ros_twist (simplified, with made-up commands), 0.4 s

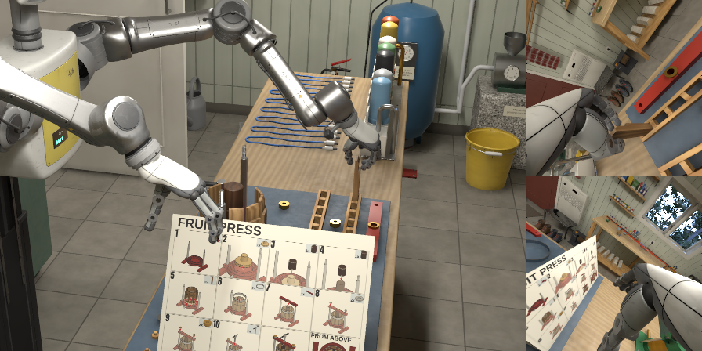R 536 -425 362, 0 0 -100, 100 0 0, 104, tips 9 -10 133, 25 112 135, 7 113 135, -11 113 131. L 806 383 145, -16 40 -90, -99 -7 15, 22, tips 15 -30 134, 25 -68 136, 7 -68 135, -11 -44 71. Base. Camera 898 -1660 1110, -15 88 -45, 98 18 2

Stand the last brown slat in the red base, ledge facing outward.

right_twist: {linear: {x: 0.000, y: 0.000, z: 0.000}, angular: {x: 0.00, y: 0.00, z: 0.00}}
right_gripper: {position: 0.104}
right_thumb: {thumb_x: 0.000, thumb_y: 0.000, thumb_z: 0.000}
right_index: {index_x: 0.000, index_y: 0.000, index_z: 0.000}
right_middle: {middle_x: 0.000, middle_y: 0.000, middle_z: 0.000}
right_ring: {ring_x: 0.000, ring_y: 0.000, ring_z: 0.000}
left_twist: {linear: {x: -0.001, y: -0.002, z: 0.001}, angular: {x: 0.00, y: 0.00, z: 0.00}}
left_gripper: {position: 0.004}
left_thumb: {thumb_x: 0.007, thumb_y: -0.045, thumb_z: -0.005}
left_index: {index_x: -0.003, index_y: 0.038, index_z: -0.010}
left_middle: {middle_x: -0.002, middle_y: 0.037, middle_z: -0.018}
left_ring: {ring_x: 0.000, ring_y: 0.000, ring_z: 0.000}
cmd_vel: {linear: {x: 0.000, y: 0.000}, angular: {z: 0.000}}
